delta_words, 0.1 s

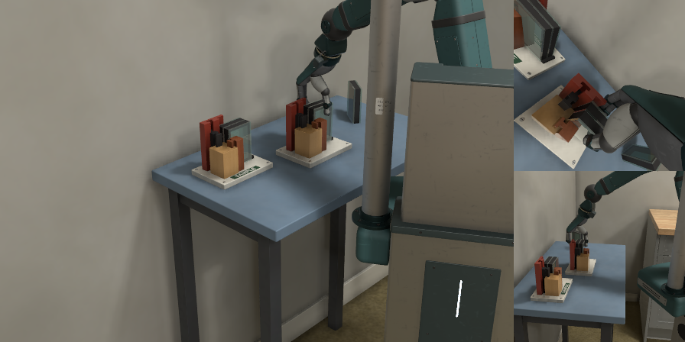R 136 681 1716, 23 97 -11, -69 25 68, 37, tips 15 18 124, 24 71 126, 7 70 125. Base. Camera 781, -1 44 90, 100 2 0

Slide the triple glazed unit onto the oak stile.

R left 1 down 5 near 1 tipaway 0 close 15t502521496i499488497m499489496 B500500500
